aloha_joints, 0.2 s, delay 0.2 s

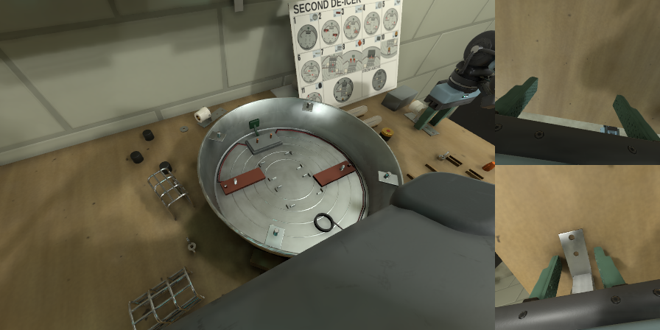R joints 119 88 -95 68 -88 85 -12, 387 -721 15, 1 0 -100, 15 99 0, 48. L joints 42 100 3 128 108 -96 38, 342 412 149, 0 -1 -100, 0 -100 1, 110. Torso joints 378. Base. Head -26 52. Camera 193 -33 413, 56 -27 -78, -43 -90 0
[0.731, 1.747, 0.057, 2.233, 1.890, -1.677, 0.667, 1.00, 2.075, 1.541, -1.650, 1.180, -1.537, 1.486, -0.217, 0.44, 0.378, 0.000, 0.000, 0.000, -0.449, 0.902]

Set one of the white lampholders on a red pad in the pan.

[0.731, 1.747, 0.057, 2.233, 1.890, -1.677, 0.667, 1.00, 2.069, 1.541, -1.653, 1.180, -1.533, 1.476, -0.217, 0.44, 0.378, 0.000, 0.000, 0.000, -0.447, 0.902]
